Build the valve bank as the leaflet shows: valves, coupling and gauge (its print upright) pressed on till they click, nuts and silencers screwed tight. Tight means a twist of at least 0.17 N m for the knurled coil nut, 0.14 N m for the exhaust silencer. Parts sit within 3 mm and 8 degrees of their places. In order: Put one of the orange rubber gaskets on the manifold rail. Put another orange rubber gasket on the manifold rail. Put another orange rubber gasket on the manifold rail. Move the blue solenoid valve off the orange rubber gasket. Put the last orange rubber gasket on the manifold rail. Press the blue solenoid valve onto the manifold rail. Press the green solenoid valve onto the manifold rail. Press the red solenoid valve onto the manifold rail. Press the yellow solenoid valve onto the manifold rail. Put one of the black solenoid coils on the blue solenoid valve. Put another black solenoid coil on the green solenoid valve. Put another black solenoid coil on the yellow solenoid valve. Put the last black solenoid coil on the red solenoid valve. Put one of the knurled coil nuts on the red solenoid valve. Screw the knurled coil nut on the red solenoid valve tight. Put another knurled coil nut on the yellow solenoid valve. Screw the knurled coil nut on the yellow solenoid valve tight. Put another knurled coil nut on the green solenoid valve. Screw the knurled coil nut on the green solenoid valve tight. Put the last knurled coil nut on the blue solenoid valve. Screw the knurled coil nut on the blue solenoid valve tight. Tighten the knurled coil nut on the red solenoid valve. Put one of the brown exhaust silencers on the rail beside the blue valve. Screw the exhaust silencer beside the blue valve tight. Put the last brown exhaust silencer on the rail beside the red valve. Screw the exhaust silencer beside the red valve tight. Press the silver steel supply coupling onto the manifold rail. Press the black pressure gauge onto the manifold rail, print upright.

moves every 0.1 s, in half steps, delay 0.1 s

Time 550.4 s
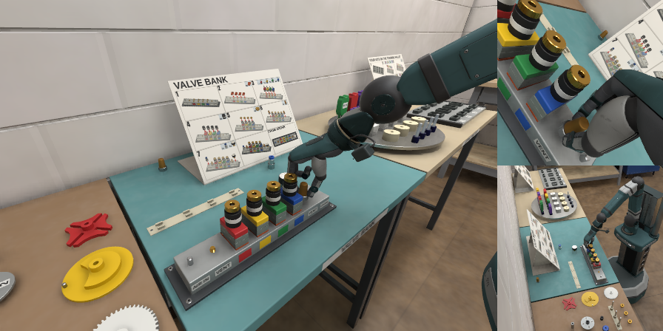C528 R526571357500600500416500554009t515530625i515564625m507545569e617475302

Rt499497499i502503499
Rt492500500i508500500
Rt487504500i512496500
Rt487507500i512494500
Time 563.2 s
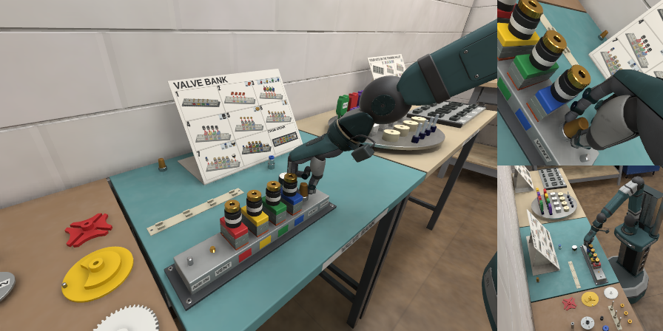C528 R526571357500600500416500554000t504536625i525557625m506545569e617475303

Rt511506498i495495497
Rt511507498i495495497
Rt511508498i495494497
Ri496493497
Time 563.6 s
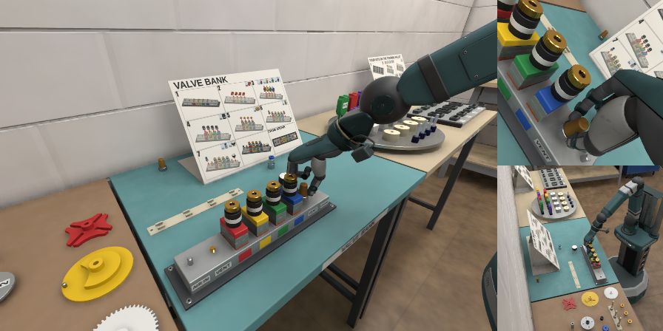C528 R526571357500600500416500554005t509533625i520561625m506545569e617476303

Rt509510497
Rt505500500i498501500
Rt504496500i499504500
Ri499504500
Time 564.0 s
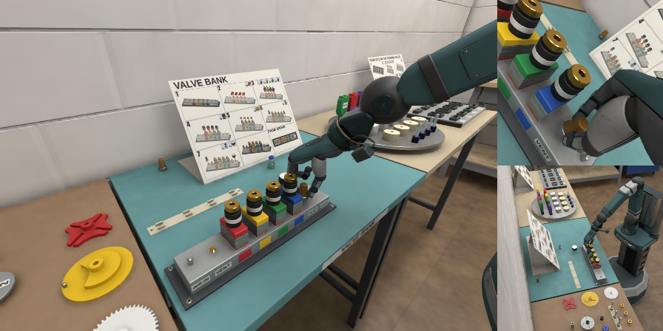C528 R526571357500600500416500554009t515530625i515564625m507545569e617476303

Rt497497500i503503500
Rt490501500i508500500
Rt486505500i512496500
Rt488507500i511494500
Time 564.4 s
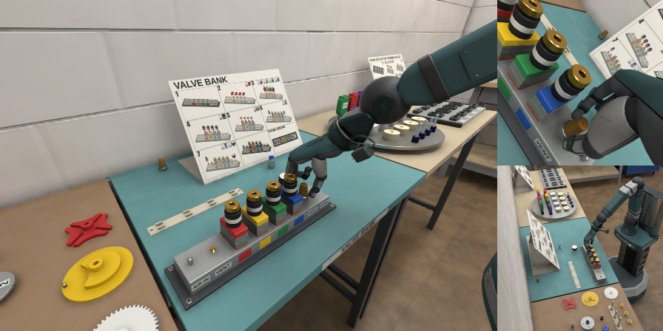C528 R526571357500600500416500554010t507530625i523565625m506545569e617476303

Rt495508499i505493499
Rt503509499i499491499
Rt508510499i495490498
Rt509506499i495493498
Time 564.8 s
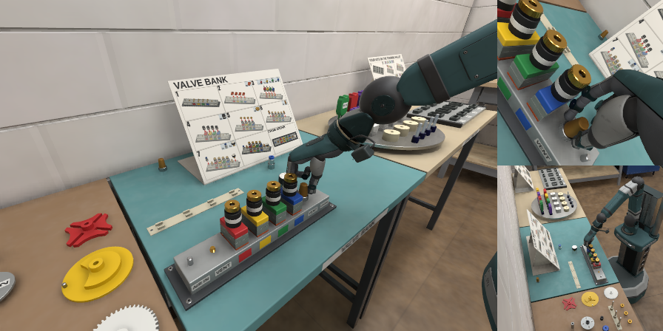C528 R526571357500600500416500554000t503538625i527556625m506545569e617476303

R500502500i496495498
Rt508505499i496495498
Rt509505499i496495498
Rt510505498i495495497
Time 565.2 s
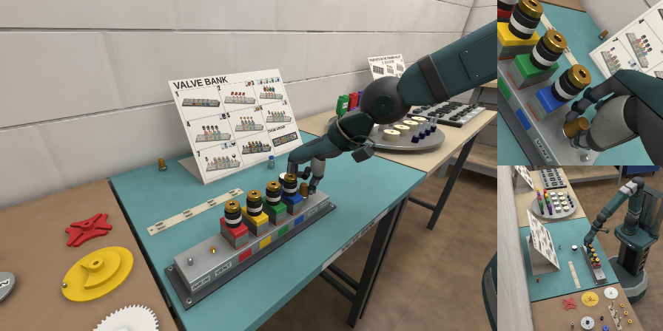C528 R526571357500600500416500554001t504536624i524558625m506545569e617475303

Rt511506498i495494497
Rt511507498i495494497
Rt510509497i496493497
Rt509510497
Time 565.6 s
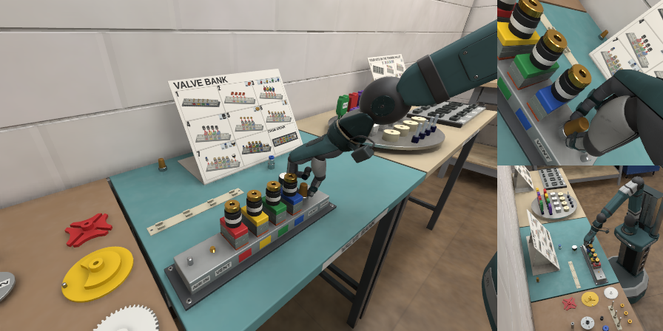C528 R526571357500600500416500554006t511532625i517562625m506545569e617476303

Rt505500500i498500500
Rt503498500i499503500
Rt503496500i500504500
Rt499497500i501503500
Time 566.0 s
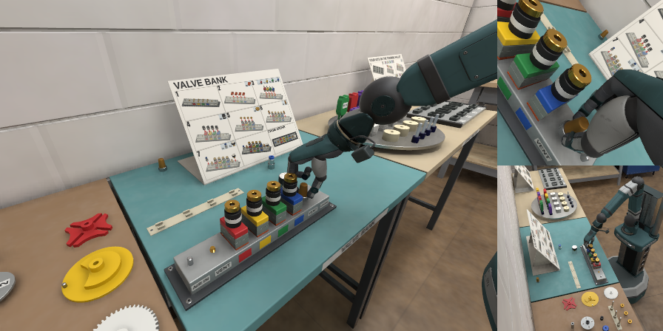C528 R526571357500600500416500554009t515530625i515564625m507545569e617476303

Rt493499500i506501500
Rt487503500i511497500
Rt487506500i512494500
Rt492507500i507493500
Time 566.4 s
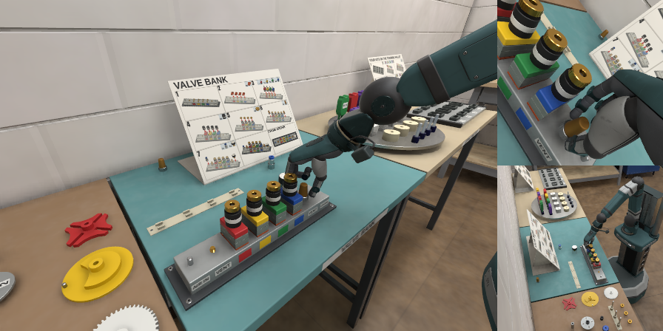C528 R526572357500600500416500554010t506530625i524564625m506545569e617476303

Rt500508499i501493499
Rt506510499i496491498
Rt508510499i495491498
Rt508506499i496494498
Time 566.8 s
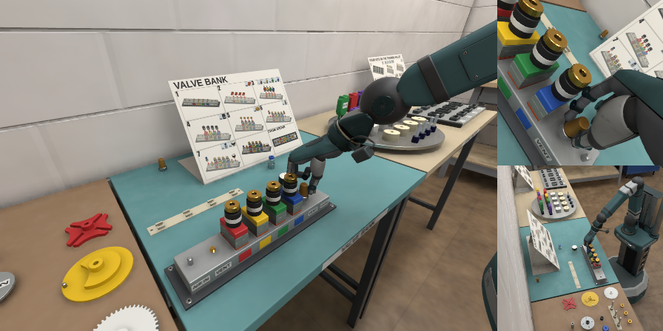C528 R526571357500600500416500554000t503537625i527557625m506545569e617476303

Rt508505499i496495498
Rt509505499
Rt510505498i496495497
Rt510506498i495495497
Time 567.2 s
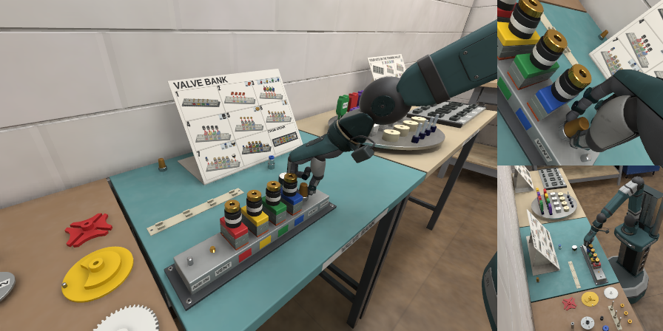C528 R526571357500600500416500554002t505535625i524559625m506545569e617476303

Rt511507498i494494497
Rt511508498i495493498
Ri497492498
Rt508510497
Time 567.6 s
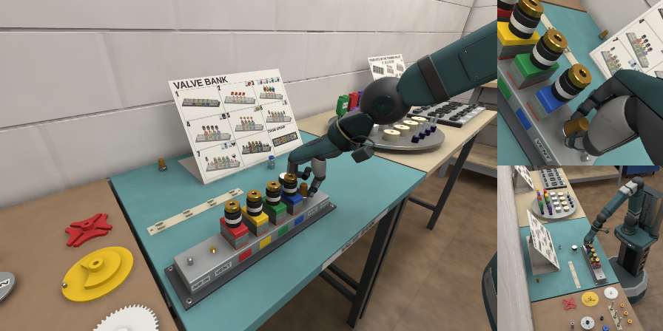C528 R526571357500600500416500554006t512532625i517562625m506545569e617476303

Rt504499500i499501500
Rt503496500i499504500
Rt502496499i499504499
Rt496498499i504503499
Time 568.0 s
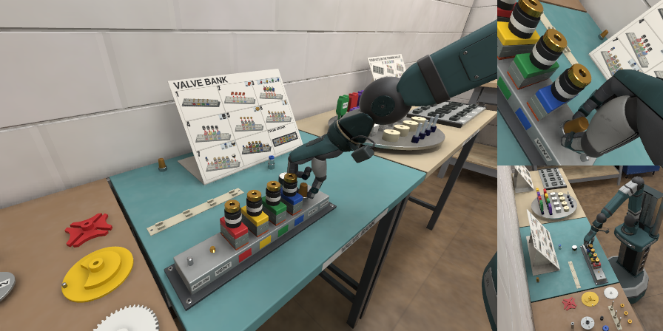C528 R526571357500600500416500554011t516529625i515565625m507545569e617476303

Rt489501500i509499500
Rt486505500i512495500
Rt490507500i510493500
Rt497508500i504493500
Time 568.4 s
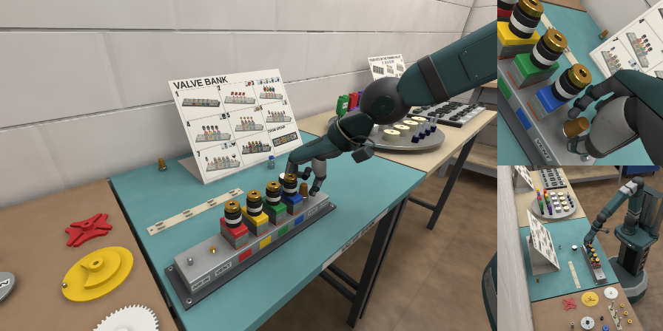C528 R526572357500600500416500554006t502532625i528562625m506545569e617476303

Rt504509500i498492499
Rt507510499i494490498
Rt508506499i495494498
Rt508505499
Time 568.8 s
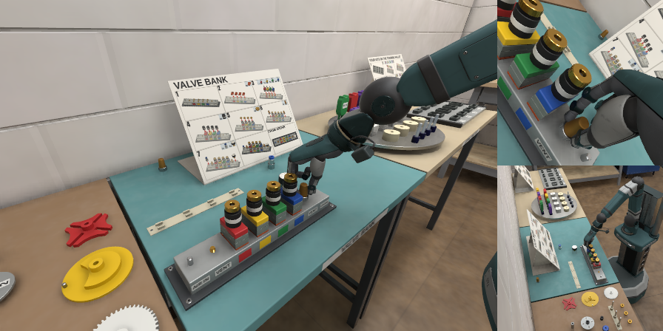C528 R526571357500600500416500554000t503537625i526557625m506545569e617476303

Rt509505499i497495498
Ri496495497
Rt510506498i495495497
Rt511507498i495494497
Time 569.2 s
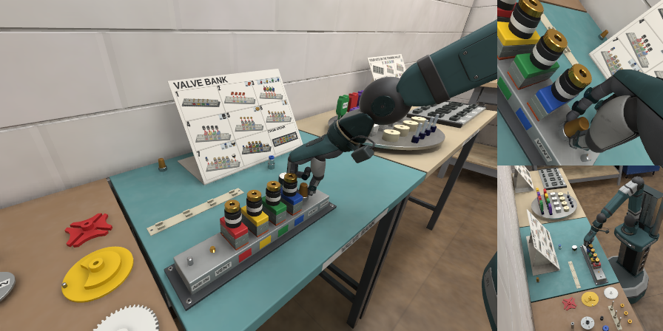C528 R526572357500600500416500554002t505535625i523559625m506545569e617476303

Rt511508497i495493497
Rt510509497i496492497
Ri498492498
Rt504500500i498501500
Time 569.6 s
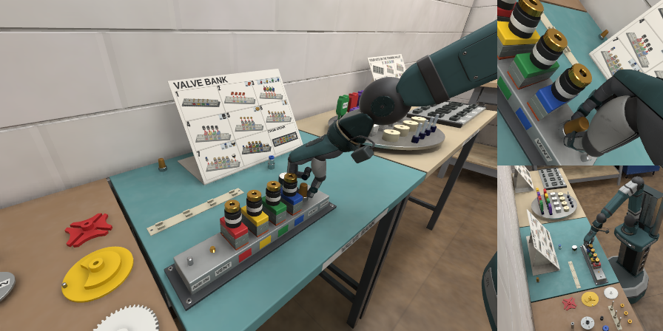C528 R526572357500600500416500554006t513532625i516562625m506545569e617476303

Rt503497500i499503500
Rt502496500i499504500
Rt498497500i502503500
Rt491500500i507501500
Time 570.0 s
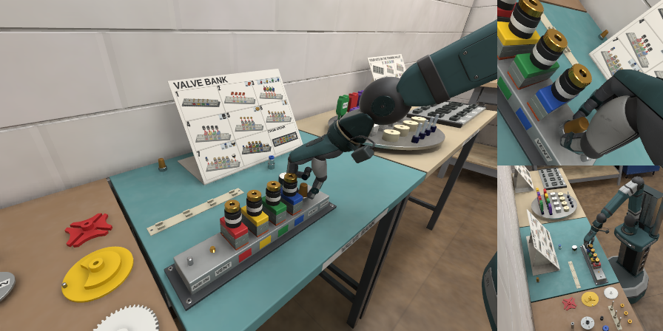C528 R526571357500600500416500554012t515528625i516566625m507545569e617476303

Rt487504500i512496500
Rt488507500i512494500
Rt494507499i506493499
Rt501509499i499492499
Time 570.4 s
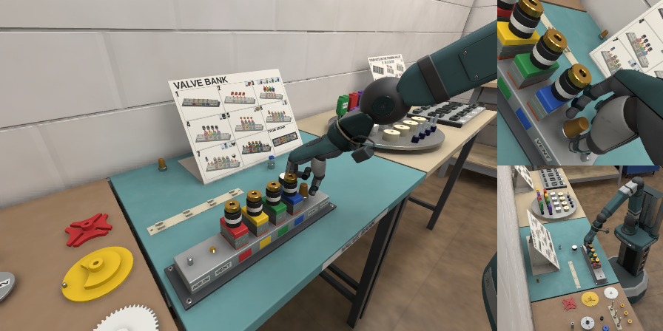C528 R526571357500600500416500554006t502533625i529562625m506545569e617476303

Rt507510499i495491498
Rt508509499i495491498
Rt508505499i496494498
Rt508505499i496495498
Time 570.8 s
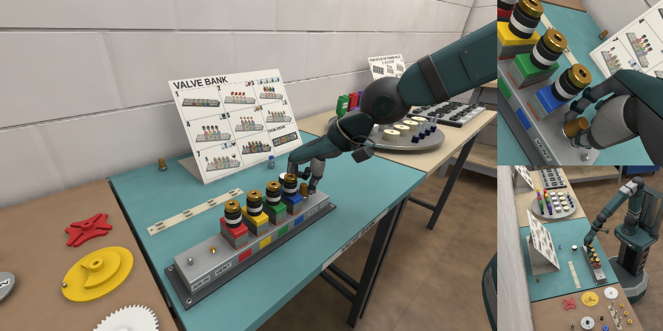C528 R526571357500600500416500554000t503537624i526557625m506545569e617476303

Rt509505499
Rt510506498i496495497
Rt510506498i495494497
Rt511507498i495494497
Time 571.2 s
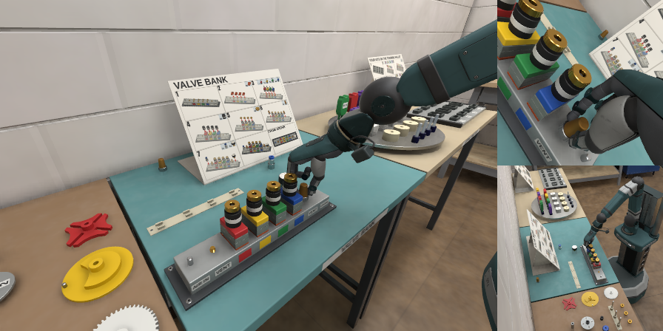C528 R526572357500600500416500554003t507534624i522560625m506545569e617476303

Ri495493497
Rt509509497
Rt508510497
Rt504498499i499502500
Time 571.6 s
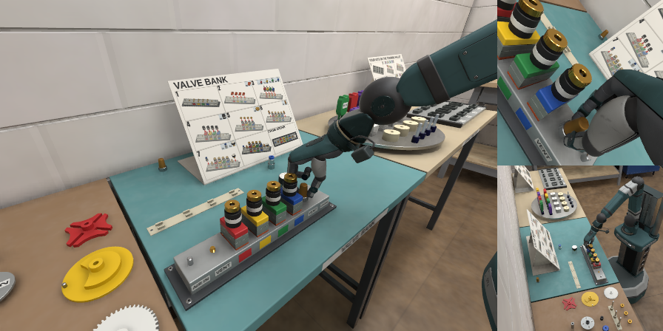C528 R526572357500600500416500554006t513532625i516562625m507545569e617476303

Rt503496500i499505500
Rt501496500i500504500
Rt494498500i505502500
Rt488502500i510498500
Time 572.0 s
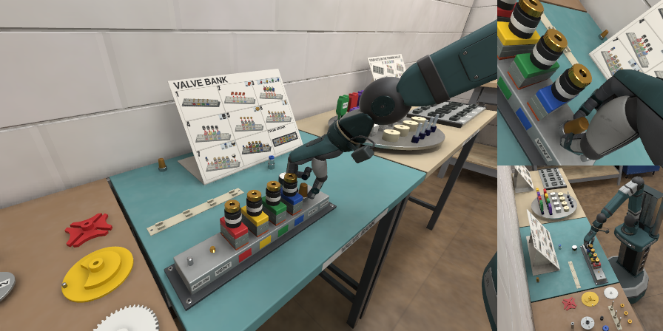C528 R526572357500600500416500554012t514528624i517566625m507545569e617476303

Rt486506500i512494500
Rt491507500i509493500
Rt499508499i503493499
Rt505509499i497491498
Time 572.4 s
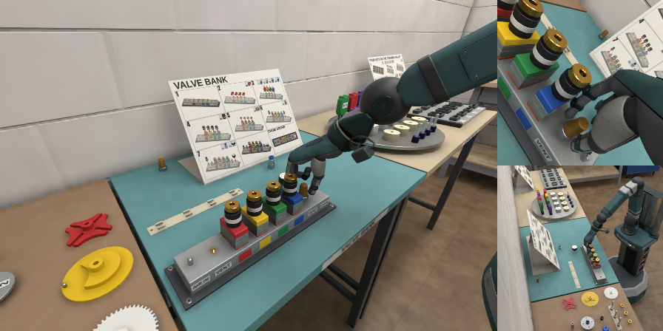C528 R526571357500600500416500554002t501535624i529559625m506545569e617476303

Rt508510499i495491498
Rt508506500i496494499
Ri496495498
Rt509505499i496495498
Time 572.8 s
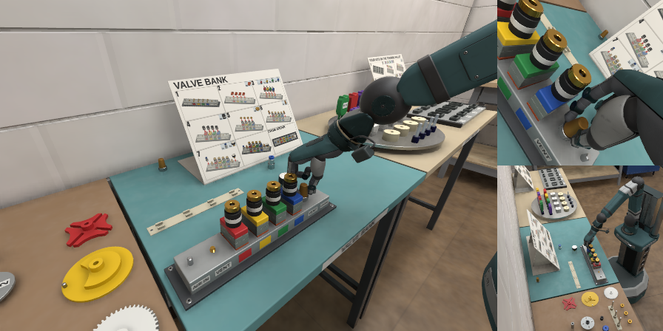C528 R526571357500600500416500554000t504537625i526557625m506545569e617475303

Rt509505498i495495497
Rt510506498i495495497
Rt511507498i495494497
Ri495493498
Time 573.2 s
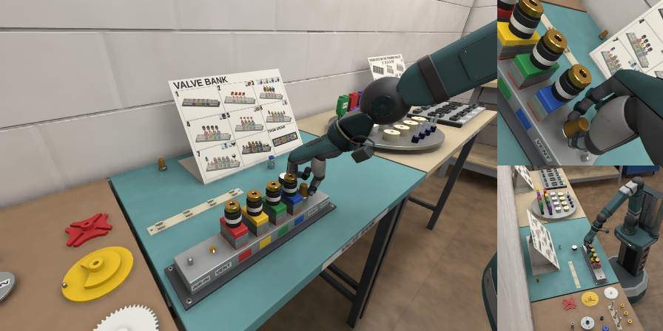C528 R526571357500600500416500554004t507534625i521560625m506545569e617476303

Rt510509497
hold
Rt504499499i498501499
Rt503496500i499504500
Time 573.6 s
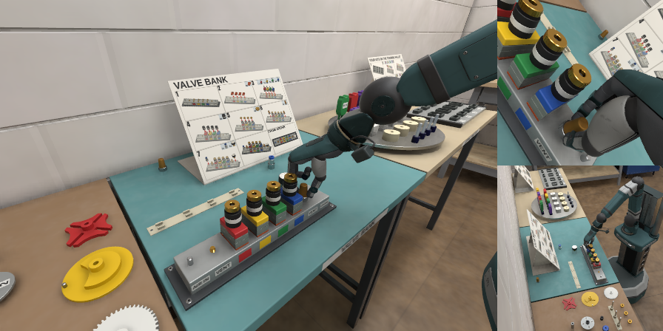C528 R526571357500600500416500554006t514532625i516562625m506545569e617476303

Rt502496500i499505500
Rt497498500i503503500
Rt490501500i508500500
Rt486505500i512495500
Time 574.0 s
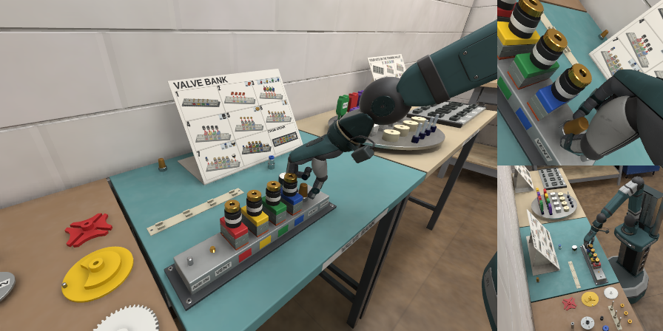C528 R526572357500600500416500554012t514528625i517566625m507545569e617476303

Rt488507500i511493500
Rt495507499i505493499
Rt503509499i498492498
Rt508510499i495491498
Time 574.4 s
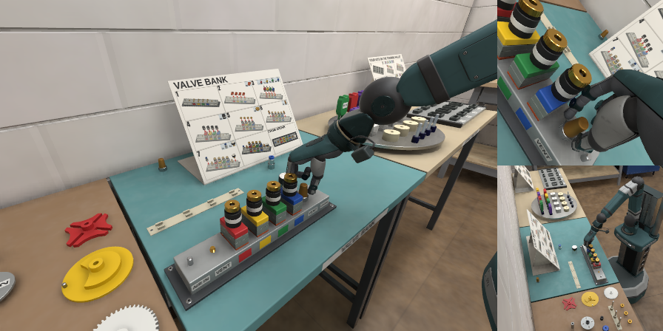C528 R526572357500600500416500554000t502537624i528558624m506545569e617476303

Rt509506500
Ri496494499
R500502500t508505499i496495498
Rt509505498i496495497
